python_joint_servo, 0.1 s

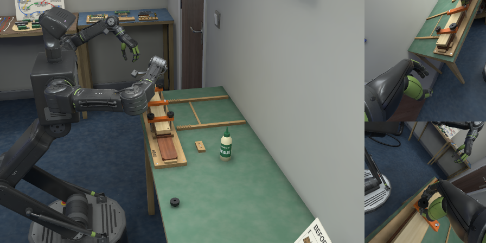R joints 95 30 -86 98 120 -68 -45, 405 -3 113, 1 1 -100, -32 95 0, 24, tips 14 28 124, 23 67 125, 7 67 125, -10 42 56, -22 42 51. L joints 144 98 -118 107 105 -82 -22, 370 437 151, 0 0 -100, -82 58 0, 37, tips 15 -21 124, 23 -73 125, 6 -73 125, -10 -40 66, -22 -39 60. Torso joints 339. Base. Camera 235 -1685 916, 17 86 -48, 98 -20 0
right.servo_j([1.664, 0.530, -1.496, 1.709, 2.098, -1.186, -0.777])
right.gripper.move(0.024)
right.move_thumb(0.014, 0.028, 0.124)
right.move_index(0.023, 0.067, 0.125)
right.move_middle(0.007, 0.067, 0.125)
right.move_ring(-0.010, 0.042, 0.056)
right.move_little(-0.022, 0.042, 0.051)
left.servo_j([2.519, 1.718, -2.067, 1.866, 1.833, -1.438, -0.387])
left.gripper.move(0.037)
left.move_thumb(0.015, -0.021, 0.124)
left.move_index(0.023, -0.073, 0.125)
left.move_middle(0.006, -0.073, 0.125)
left.move_ring(-0.010, -0.040, 0.066)
left.move_little(-0.022, -0.039, 0.060)
torso.move(0.339)
base.move(0.000, 0.000, 0.000)

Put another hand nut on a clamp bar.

right.servo_j([1.661, 0.527, -1.496, 1.702, 2.097, -1.189, -0.782])
right.gripper.move(0.009)
right.move_thumb(0.017, 0.054, 0.114)
right.move_index(0.021, 0.052, 0.120)
right.move_middle(0.006, 0.055, 0.120)
right.move_little(-0.021, 0.041, 0.052)
left.move_little(-0.021, -0.039, 0.060)
